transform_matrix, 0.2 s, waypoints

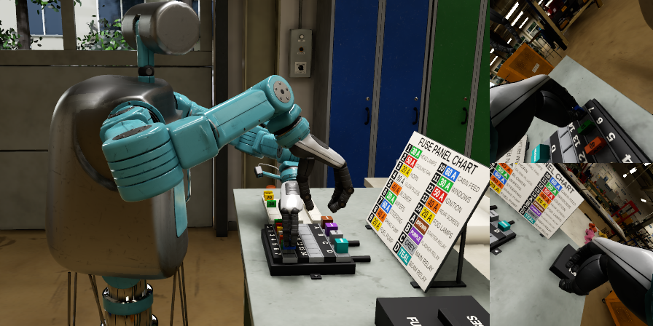R 417 -327 245, 0 0 -100, 100 1 0, 27, tips 15 26 124, 21 68 126, 4 68 125. L 392 -89 78, 0 -9 -100, 5 99 -9, 3, tips 15 -38 124, 20 -56 125, 5 -56 125. Base. Camera 219 -1284 559, 6 97 -24, 100 -6 1
right matrix: -0.010 1.000 -0.002 0.417 1.000 0.010 0.002 -0.327 0.002 -0.002 -1.000 0.245; gripper: 0.027; thumb: 0.015 0.026 0.124; index: 0.021 0.068 0.126; middle: 0.004 0.068 0.125
left matrix: -0.999 0.054 -0.003 0.392 0.054 0.995 -0.086 -0.089 -0.002 -0.086 -0.996 0.078; gripper: 0.003; thumb: 0.015 -0.038 0.124; index: 0.020 -0.056 0.125; middle: 0.005 -0.056 0.125
base: 0.000 0.000 0.000

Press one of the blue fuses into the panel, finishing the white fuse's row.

right index: 0.021 0.067 0.126
left matrix: -0.999 0.054 -0.003 0.392 0.054 0.995 -0.086 -0.089 -0.001 -0.086 -0.996 0.066; gripper: 0.000; thumb: 0.017 -0.060 0.114; index: 0.020 -0.041 0.119; middle: 0.005 -0.046 0.120
